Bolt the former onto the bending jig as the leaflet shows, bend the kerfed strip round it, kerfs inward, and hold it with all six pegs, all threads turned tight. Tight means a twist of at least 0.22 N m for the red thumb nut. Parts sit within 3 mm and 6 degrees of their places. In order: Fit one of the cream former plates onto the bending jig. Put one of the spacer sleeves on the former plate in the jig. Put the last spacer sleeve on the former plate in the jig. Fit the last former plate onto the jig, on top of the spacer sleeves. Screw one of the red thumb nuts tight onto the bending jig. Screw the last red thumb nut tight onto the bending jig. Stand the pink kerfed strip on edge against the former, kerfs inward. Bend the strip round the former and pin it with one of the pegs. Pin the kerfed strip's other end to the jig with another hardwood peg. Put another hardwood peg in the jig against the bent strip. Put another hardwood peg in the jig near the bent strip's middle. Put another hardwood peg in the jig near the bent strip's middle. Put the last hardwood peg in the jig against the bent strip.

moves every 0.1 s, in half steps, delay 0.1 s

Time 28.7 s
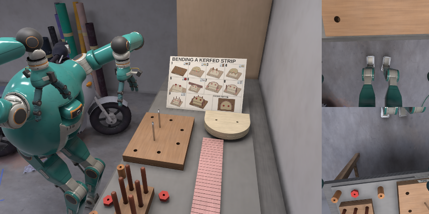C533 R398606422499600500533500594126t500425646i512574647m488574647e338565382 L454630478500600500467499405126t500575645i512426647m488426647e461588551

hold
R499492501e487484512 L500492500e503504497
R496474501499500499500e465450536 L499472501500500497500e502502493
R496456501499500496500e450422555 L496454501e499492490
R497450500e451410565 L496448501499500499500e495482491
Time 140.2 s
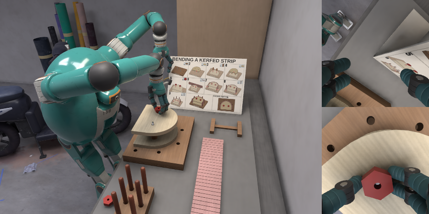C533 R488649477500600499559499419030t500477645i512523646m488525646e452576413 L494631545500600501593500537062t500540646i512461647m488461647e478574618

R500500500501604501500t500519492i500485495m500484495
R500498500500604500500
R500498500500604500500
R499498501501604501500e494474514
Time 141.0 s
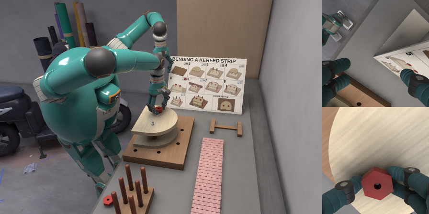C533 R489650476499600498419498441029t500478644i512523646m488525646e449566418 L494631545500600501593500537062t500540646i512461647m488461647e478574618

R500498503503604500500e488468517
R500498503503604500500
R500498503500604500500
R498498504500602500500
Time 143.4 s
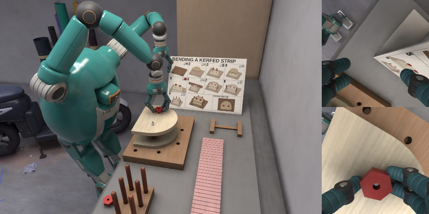C533 R487650476498600500596502529028t500477644i512521646m488524646e435539465 L494631545500600501593500537062t500540646i512461647m488461647e478574618

hold
hold
R501500501500500500500
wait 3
R500500500500500500500
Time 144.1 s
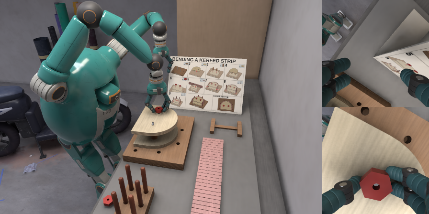C533 R487650476497600500596503528028t500476644i512521646m488523646e435539466 L494631545500600501593500537062t500540646i512461647m488461647e478574618

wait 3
Rt500519493i500490497
Rt500509497i500495498m500493498
Rt500499500i500501500m500500501
Rt500498500i500501500m500501500
Rt500497500i500502500m500502500
Rt500497500i500504500m500504500
Rm500503500
Rt500502501i500497501m500496500
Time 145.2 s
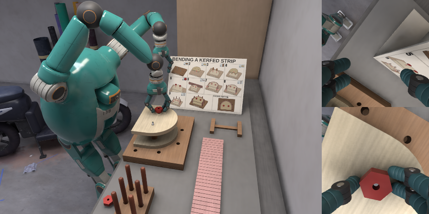C533 R487650476497600500596503528035t500473644i512524646m488526646e435539466 L494631545500600501593500537062t500540646i512461647m488461647e478574618

R499500499i500497501m500496500
R497500497t500503501i500496501m500496501
Rt500504500i500499500m500501500
R497500500503502500500t500505500
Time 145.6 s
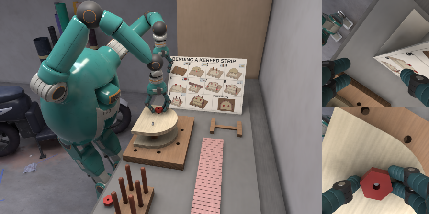C533 R487650476497600500596502528033t500474645i512523647m488525647e434539466 L494631545500600501593500537062t500540646i512461647m488461647e478574618

R497502503t500504499i500495499m500495499
Rt500511496i500488496m500487497
R499500501500502500500t500518493i500482494m500481495
R499500501m500483495
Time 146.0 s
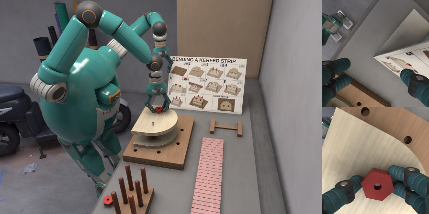C533 R486650476497600502596502527030t500477645i512523647m488526647e434539465 L494631545500600501593500537062t500540646i512461647m488461647e478574618

Rm500483495
Rt500516494i500485495m500484495
Rt500512496i500489497m500488497
R497500500500498500500t500504499i500496499m500496499
R497500500500494500500t500499500i500501500m500501500
R499500501500492500500t500498500i500502500m500502500
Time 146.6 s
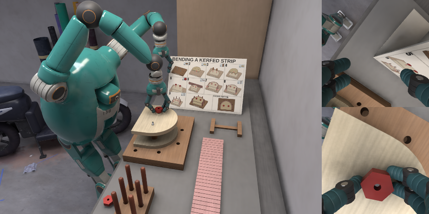C533 R486650476498600502596502527029t500477645i512522647m488525647e434539465 L494631545500600501593500537062t500540646i512461647m488461647e478574618

R499500501500486500500t500497500i500502500m500503500
R500500500500468500500t500496500i500503500m500504500
R501500499500450500500t500494500i500505500m500505500
R501500499501434499500
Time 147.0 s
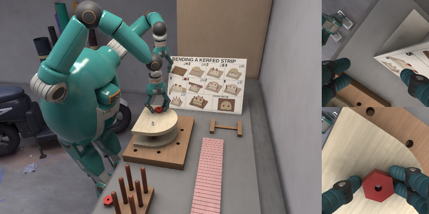C533 R486650476497600502592502540036t500474645i512525647m488529647e435539464 L494631545500600501593500537062t500540646i512461647m488461647e478574618

R499502499500422497500e514506437
R499502499500416497500m500499500e519514410
R500502497501414499500m500498500e524526400
R503502497501414499500t500499501e527538400
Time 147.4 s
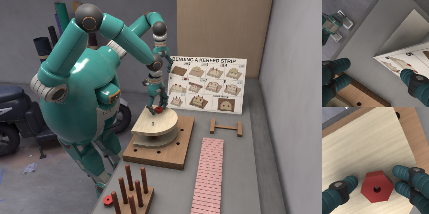C533 R486650476497600501555500583044t500470645i512529647m488532647e438540450 L494631545500600500593500537062t500540646i512461647m488461647e478574618

R503502497502420496500
R503502497500452497500e511522462
R500504500500484500500t500499500
hold
